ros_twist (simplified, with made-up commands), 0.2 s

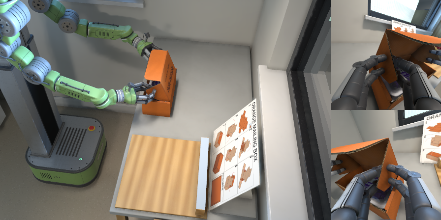R 618 -125 939, 85 49 -19, 45 -87 -19, 1, tips 18 -7 147, 18 9 145, -18 12 147, -18 -5 146. L 626 111 939, 83 -53 -19, -50 -84 18, 1, tips 18 11 146, 18 -6 144, -18 -9 147, -18 8 146. Base. Camera 822 -1252 2104, -8 66 -75, 99 14 1

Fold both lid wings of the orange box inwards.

right_twist: {linear: {x: -0.025, y: -0.009, z: -0.040}, angular: {x: -0.01, y: -0.09, z: 0.12}}
right_gripper: {position: 0.000}
right_thumb: {thumb_x: 0.000, thumb_y: 0.000, thumb_z: 0.000}
right_index: {index_x: 0.000, index_y: 0.000, index_z: 0.000}
right_middle: {middle_x: 0.000, middle_y: -0.006, middle_z: -0.004}
right_ring: {ring_x: 0.000, ring_y: 0.000, ring_z: 0.000}
left_twist: {linear: {x: -0.025, y: 0.008, z: -0.042}, angular: {x: 0.01, y: -0.04, z: -0.14}}
left_gripper: {position: 0.000}
left_thumb: {thumb_x: 0.000, thumb_y: 0.000, thumb_z: 0.000}
left_index: {index_x: 0.000, index_y: 0.000, index_z: 0.000}
left_middle: {middle_x: 0.000, middle_y: 0.005, middle_z: -0.004}
left_ring: {ring_x: 0.000, ring_y: 0.004, ring_z: 0.005}
cmd_vel: {linear: {x: 0.000, y: 0.000}, angular: {z: 0.00}}
